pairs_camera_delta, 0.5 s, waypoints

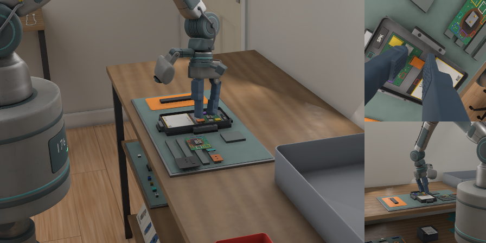R 52 -22 1731, -1 99 15, -83 7 -55, 29. Base. Camera 706, -4 -92 -39

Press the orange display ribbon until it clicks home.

position x=+1 y=-2 z=+5 rotation rx=+5.8 ry=+36.1 rz=+12.3 grip=+7 | base forward=+0 left=+0 turn_left=+0.0
